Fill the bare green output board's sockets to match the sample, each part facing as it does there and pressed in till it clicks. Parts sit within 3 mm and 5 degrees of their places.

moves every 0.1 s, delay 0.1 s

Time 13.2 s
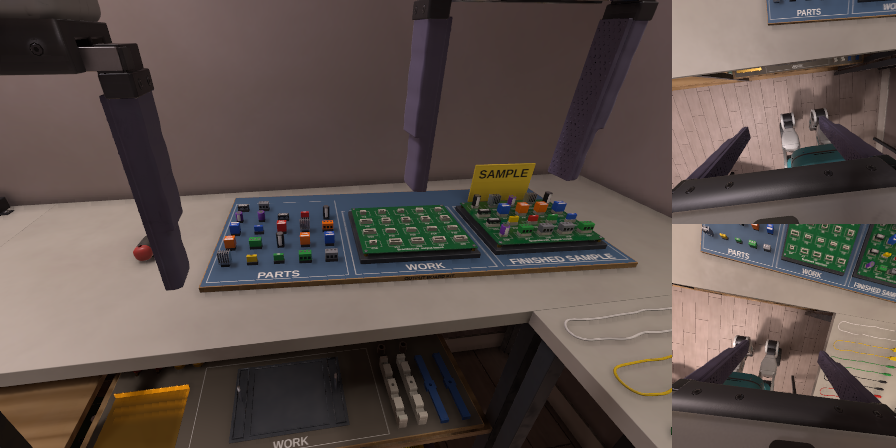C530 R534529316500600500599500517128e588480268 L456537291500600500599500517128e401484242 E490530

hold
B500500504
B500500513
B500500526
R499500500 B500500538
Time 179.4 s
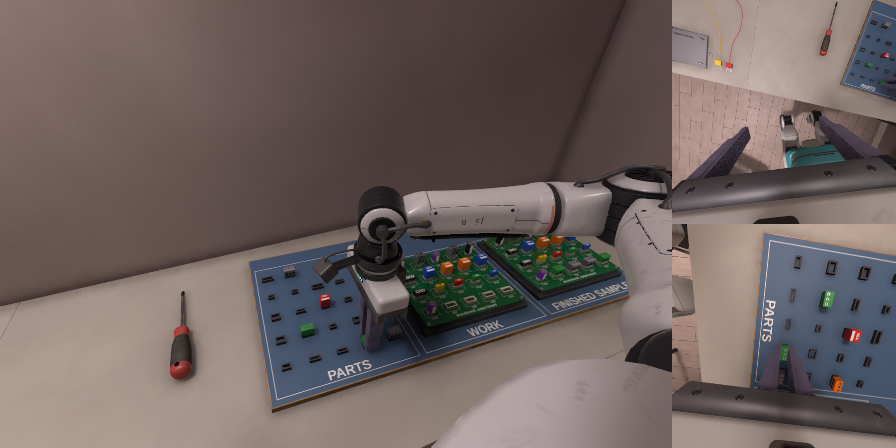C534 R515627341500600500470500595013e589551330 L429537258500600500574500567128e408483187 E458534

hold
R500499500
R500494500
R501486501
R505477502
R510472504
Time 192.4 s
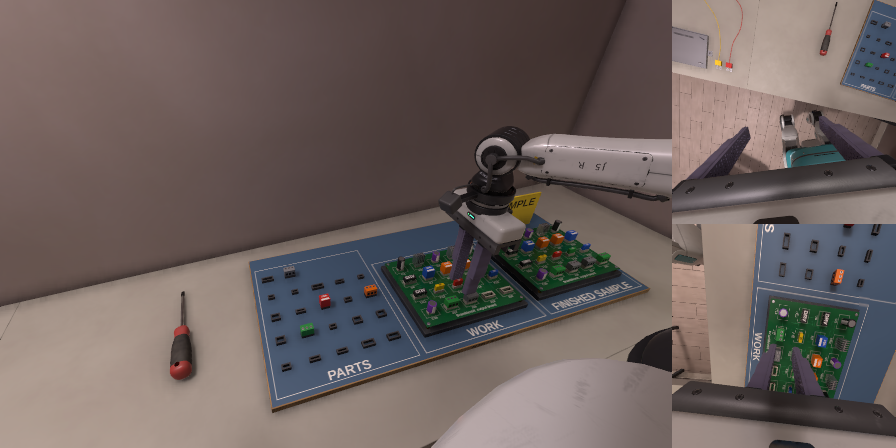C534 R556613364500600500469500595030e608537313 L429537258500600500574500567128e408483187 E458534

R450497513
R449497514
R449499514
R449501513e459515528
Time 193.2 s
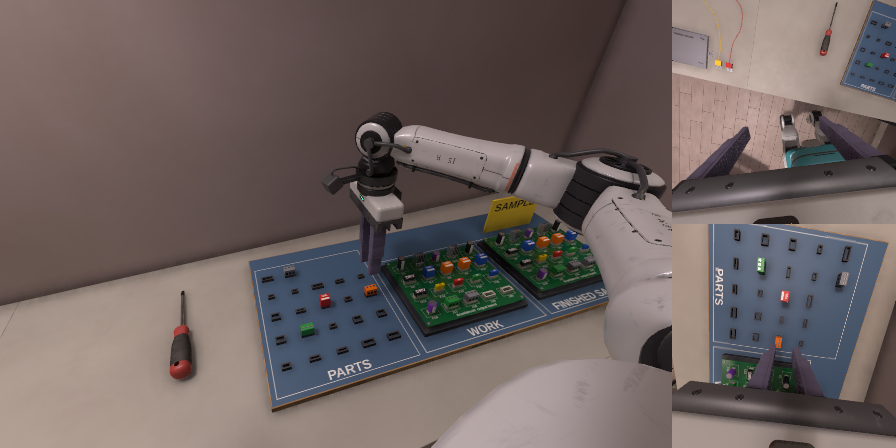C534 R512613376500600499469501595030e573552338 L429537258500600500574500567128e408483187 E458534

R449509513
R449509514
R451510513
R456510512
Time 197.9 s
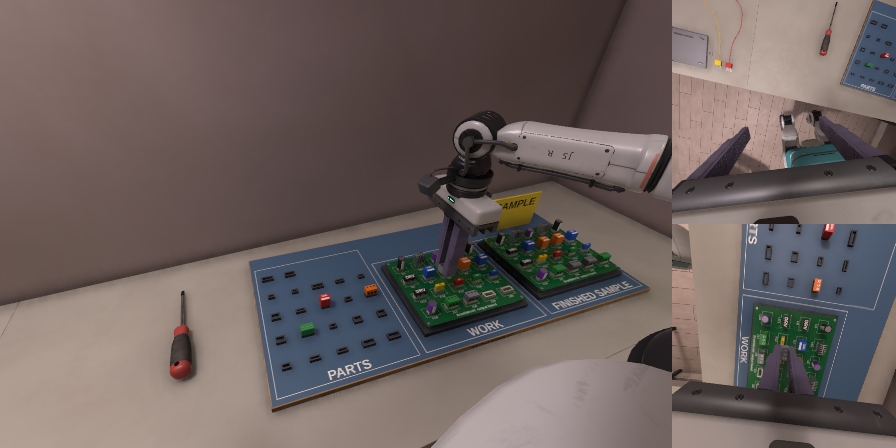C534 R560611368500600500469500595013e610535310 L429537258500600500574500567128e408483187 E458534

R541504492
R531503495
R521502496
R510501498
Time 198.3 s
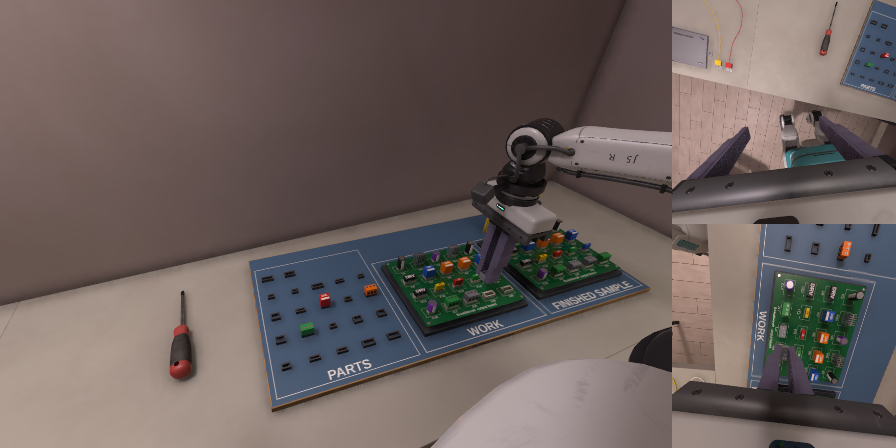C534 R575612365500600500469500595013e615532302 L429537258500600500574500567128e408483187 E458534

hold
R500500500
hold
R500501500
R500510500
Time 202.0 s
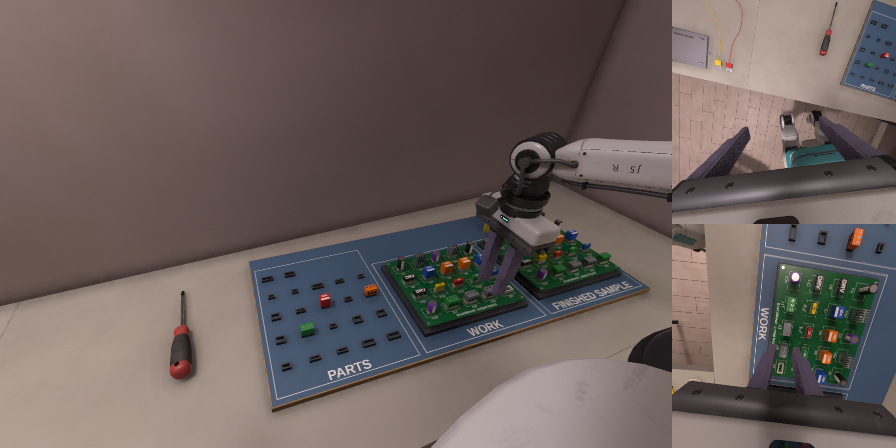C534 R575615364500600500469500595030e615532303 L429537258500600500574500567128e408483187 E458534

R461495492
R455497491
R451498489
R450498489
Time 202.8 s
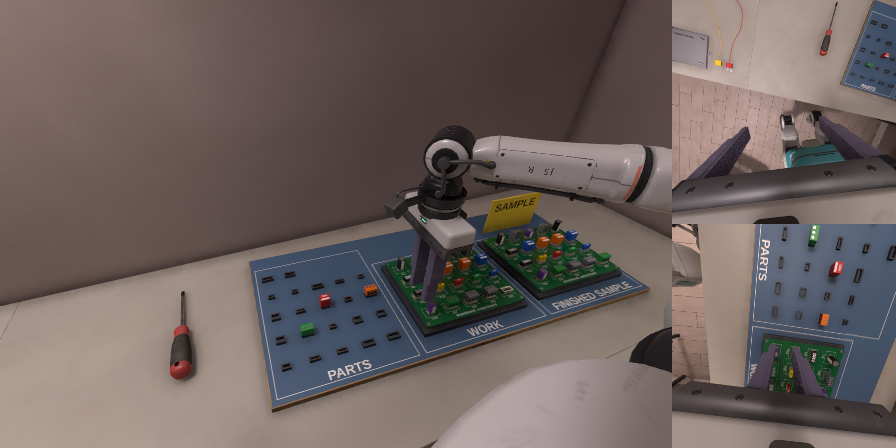C534 R535612356500600500469500595030e599544323 L429537258500600500574500567128e408483187 E458534

R450505489
R451507490
R451508490e461514521
R450509490
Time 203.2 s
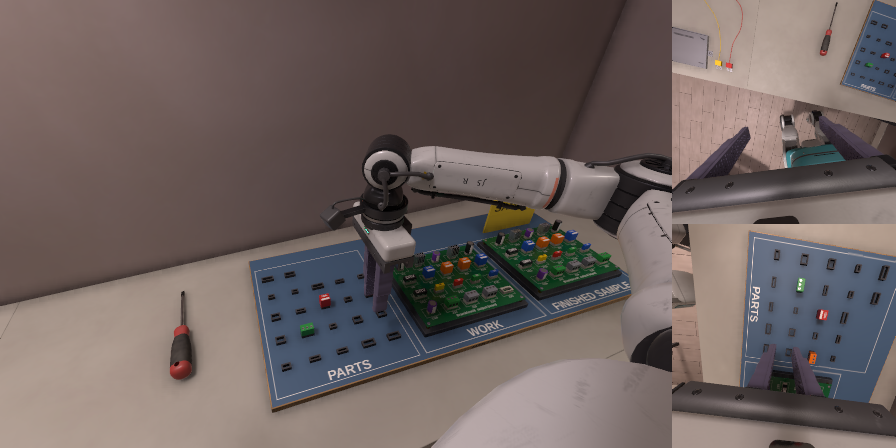C534 R513615351500600500469500595030e583551334 L429537258500600500574500567128e408483187 E458534

R452509490
R457510490
R465508493
R475506495
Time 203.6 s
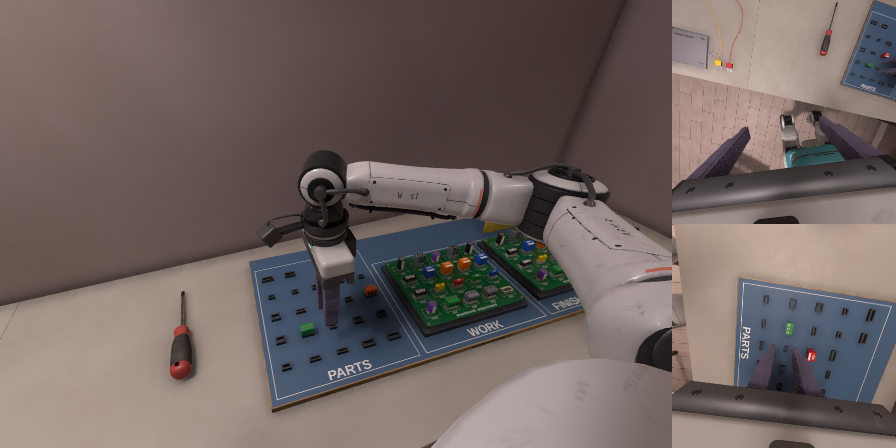C534 R491619347501600500469500595030e565557339 L429537258500600500574500567128e408483187 E458534

R485504497
hold
hold
hold
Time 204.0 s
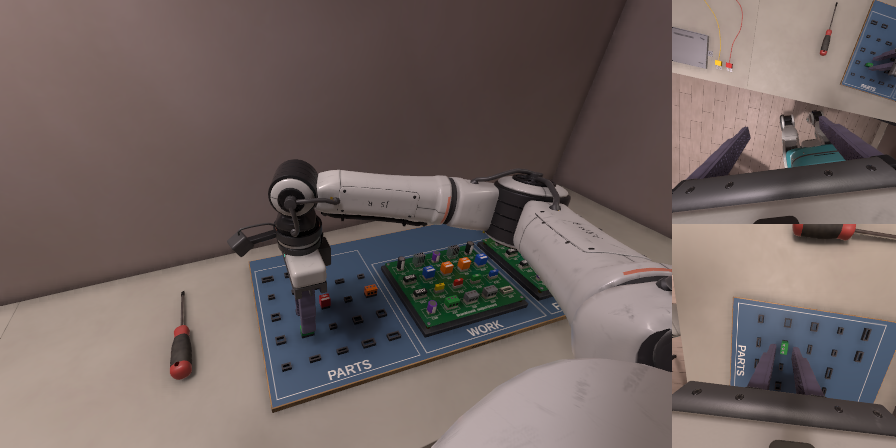C534 R487620346500600500469500595030e561558339 L429537258500600500574500567128e408483187 E458534

hold
R500509500
R500517501
R500518501
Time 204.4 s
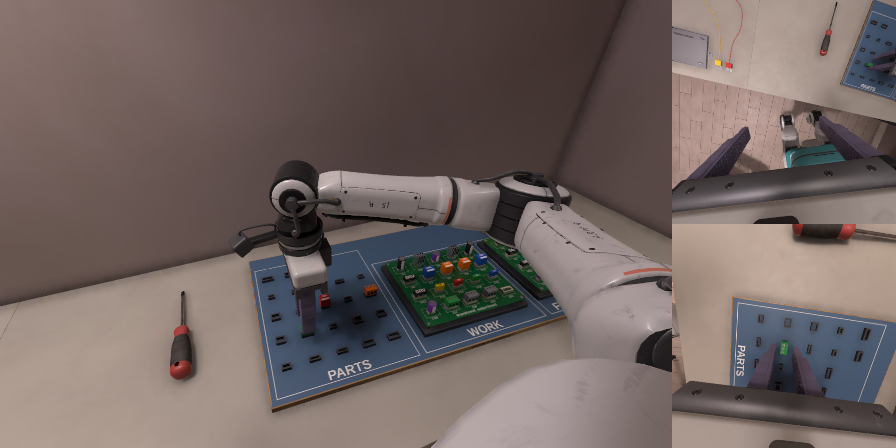C534 R487623346500600500469500595030e562559339 L429537258500600500574500567128e408483187 E458534

R500513500500500500470
hold
R500501500
R500500500
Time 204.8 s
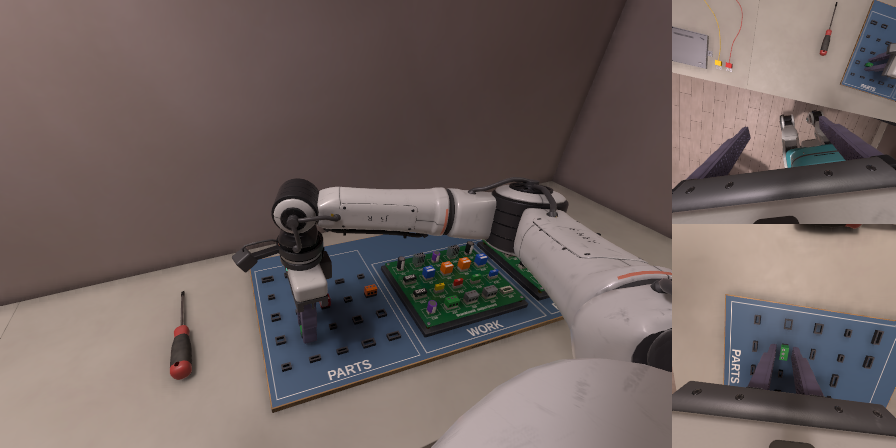C534 R487627346500600500469500595013e562560339 L429537258500600500574500567128e408483187 E458534

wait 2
R500499500
R500494500
R500486500500499501500
R504478501500493500500
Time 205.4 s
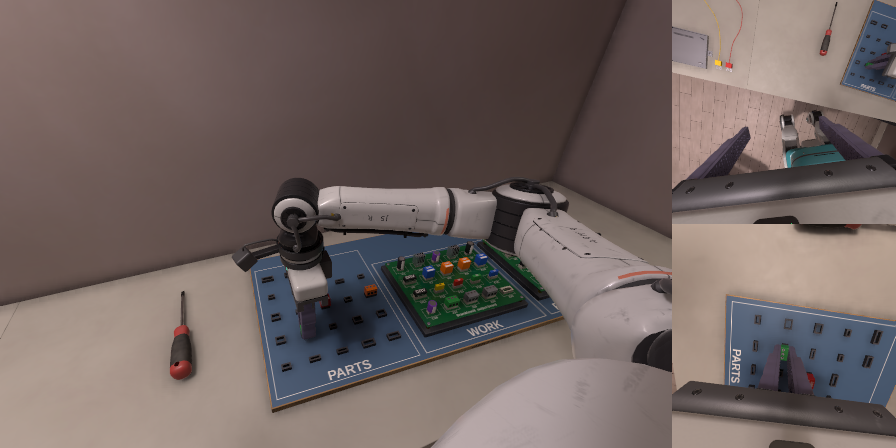C534 R487624346500600500469500595013e562559339 L429537258500600500574500567128e408483187 E458534

R511474502500486500500
R521480505500478500500
R531489507499470500500
R538492508499465500500
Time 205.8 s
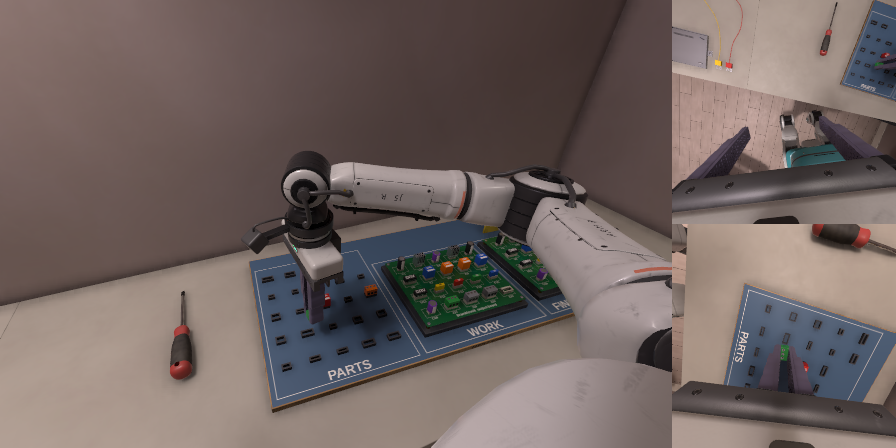C534 R494616348499600500445499584013e570555338 L429537258500600500574500567128e408483187 E458534

R543492509500462499500
R545493510500461499500
R544493510500461500500
R544494509500461500500
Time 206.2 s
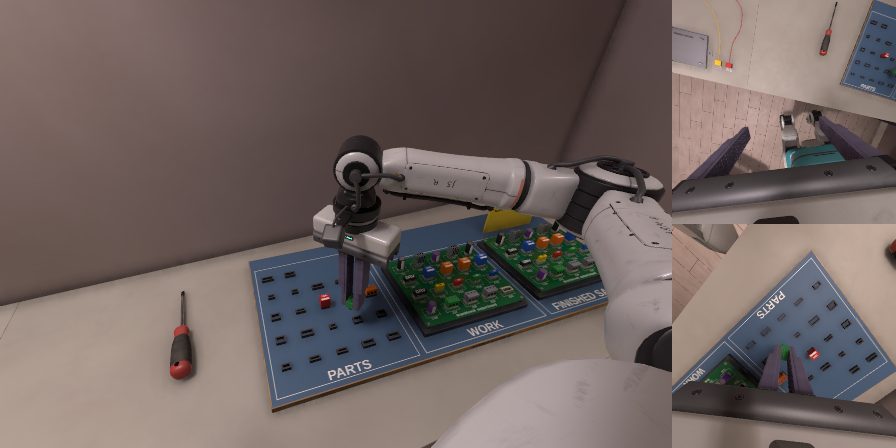C534 R513613352500600500409500541013e587549331 L429537258500600500574500567128e408483187 E458534

R545494510500460499500
R544495510500460499500
R544496510500461500500
R545497510500461500500
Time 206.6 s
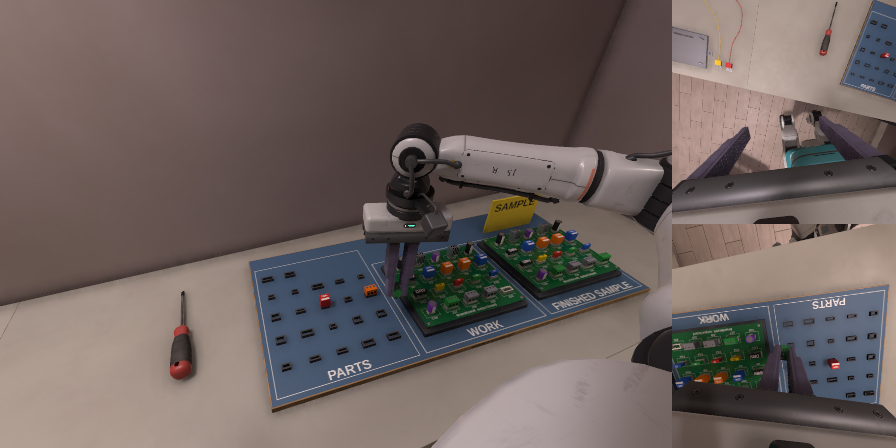C534 R532610356500600500402500482013e601542321 L429537258500600500574500567128e408483187 E458534

R545498510500461500500
R544500510500461499500e520490478
R544501510500460499500
R544501510500460500500
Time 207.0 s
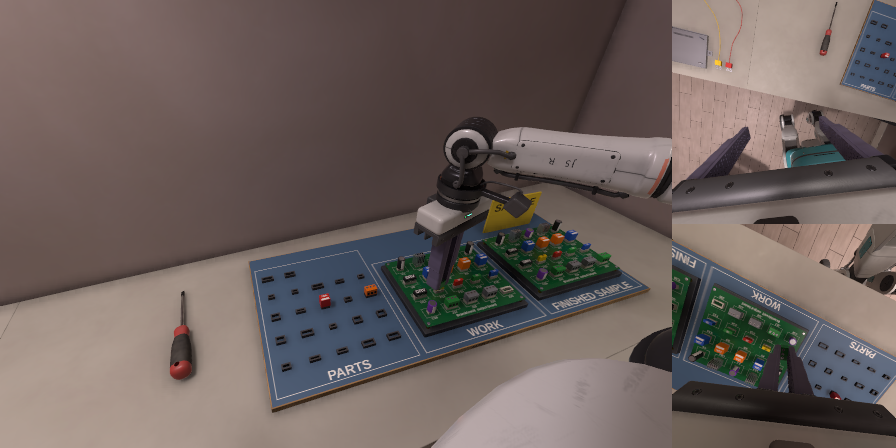C534 R552610360500600500428500430013e610537311 L429537258500600500574500567128e408483187 E458534

R545502509500460500500
R545503510500460500500
R544504510500461500500
R541504509500463500500e507497487
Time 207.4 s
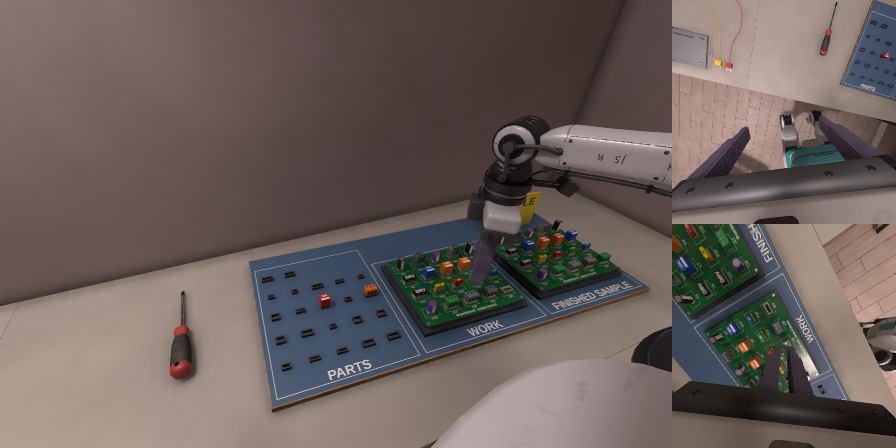C534 R572611365500600500481500402013e615533303 L429537258500600500574500567128e408483187 E458534

R536503508501466499500e505500491
R527502506501474499500
R518502504500482499500
R509501502500490499500
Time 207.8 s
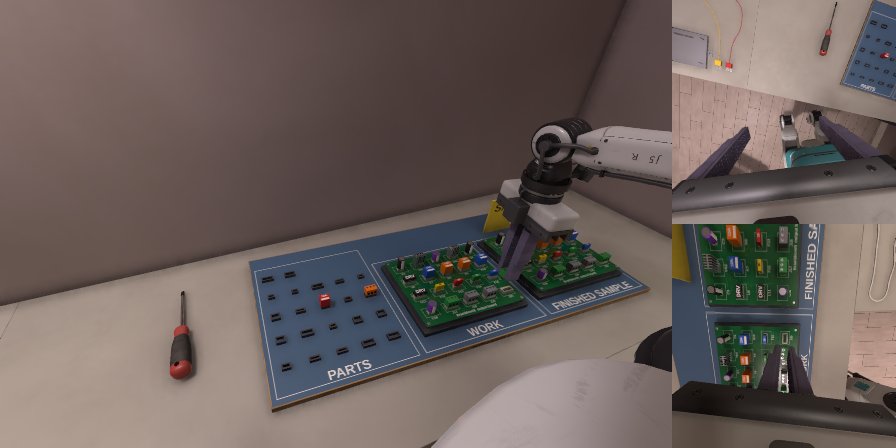C534 R586612368500600500525500403013e616532300 L429537258500600500574500567128e408483187 E458534

hold
hold
R500510500
R500519500
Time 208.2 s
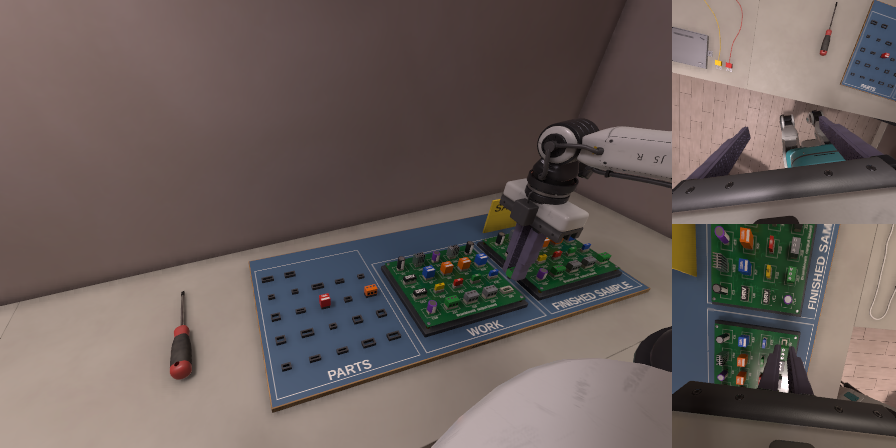C534 R588613368501600500530500405013e616532300 L429537258500600500574500567128e408483187 E458534

R500518500
R500513500
R500510500
R500509500
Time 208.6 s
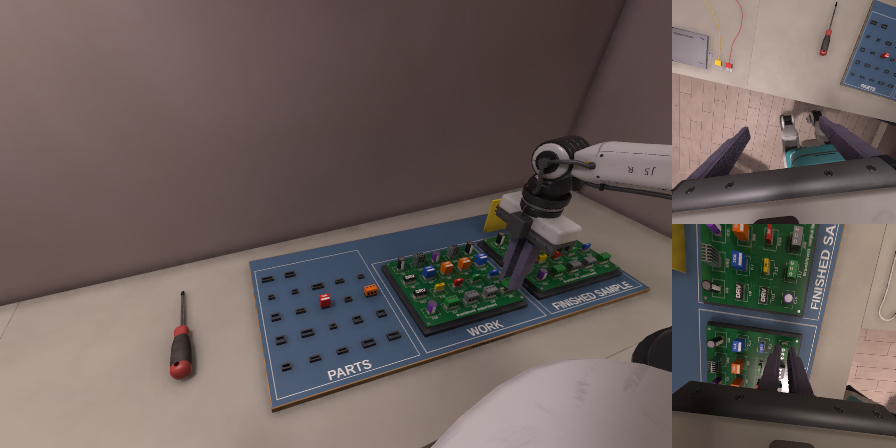C534 R588620368501600500530500405013e616533301 L429537258500600500574500567128e408483187 E458534

R500510500
R500513500
R499515500
R498516499499499500500
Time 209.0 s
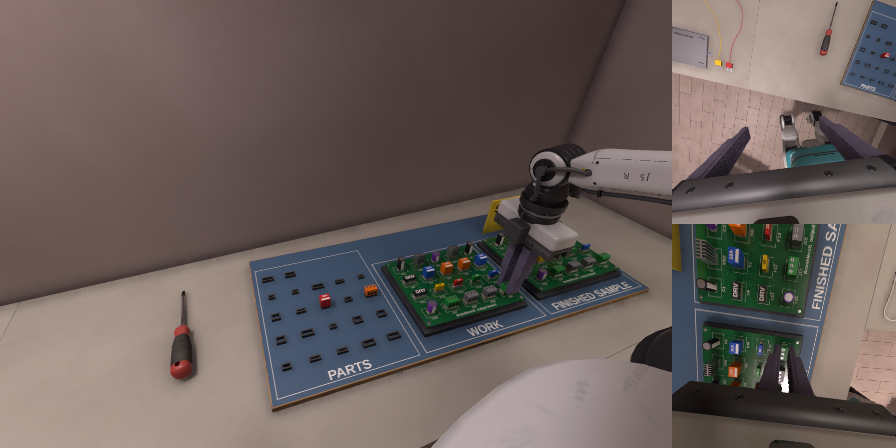C534 R588622369500600501530501405013e616533303 L429537258500600500574500567128e408483188 E458534

R496517498
R495517498
R496517498
R498516499
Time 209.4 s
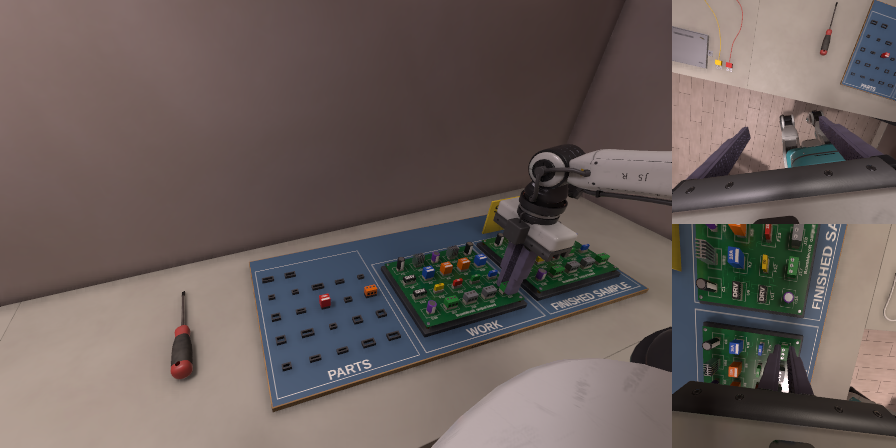C534 R588622369500600501530501405013e616533303 L429537258500600500574500567128e408483188 E458534

R499510499
R500503500
R500500500
R500499500500500500500
hold
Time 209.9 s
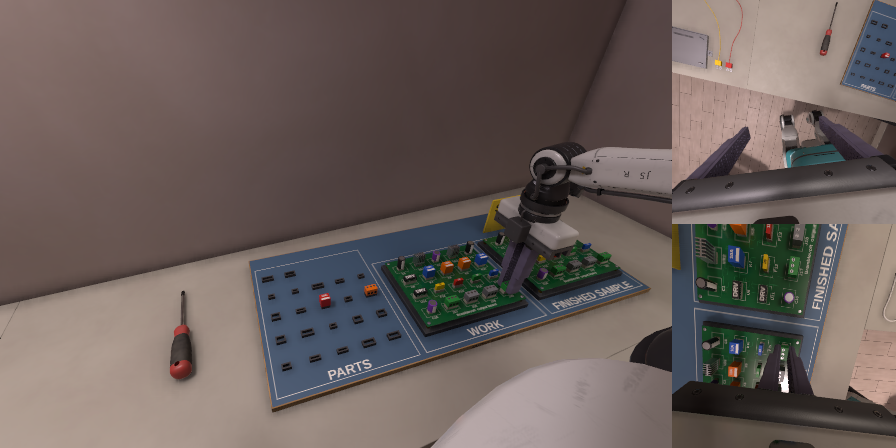C534 R588621368500600500531500405013e615533302 L429537258500600500574500567128e408483187 E458534

R499498500
hold
hold
R500498500500500500517
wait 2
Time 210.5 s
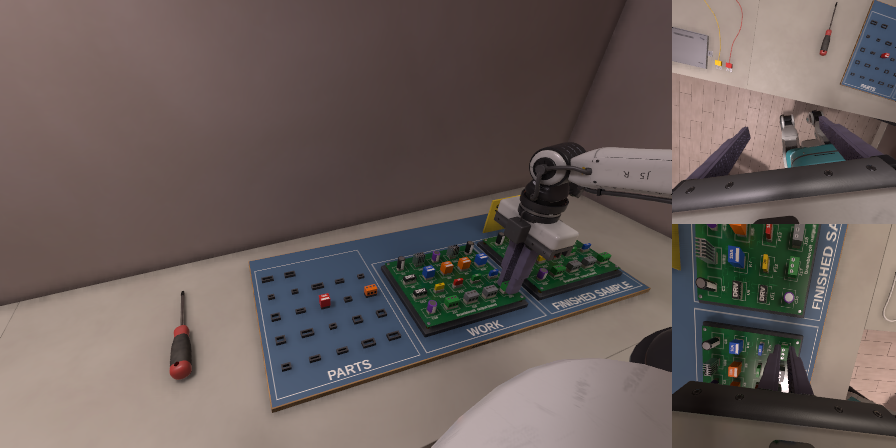C534 R587622368500600500531500405014e615533302 L429537258500600500574500567128e408483187 E458534

hold
hold
hold
R500500500
R500494499
